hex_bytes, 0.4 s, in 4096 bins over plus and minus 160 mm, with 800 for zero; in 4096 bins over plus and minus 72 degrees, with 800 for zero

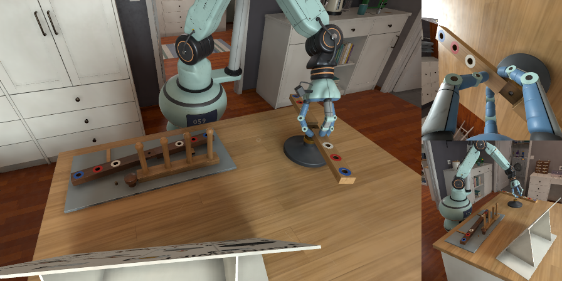R 314 403 536, 1 84 -54, 1 54 84, 25, tips 0 -14 142, 21 8 146, -23 9 146. Base. Camera 515, 0 63 78, 100 0 0

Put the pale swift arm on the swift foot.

800839863800800800EF680084D7DF7FE7AB7F380A7B57E7800800800
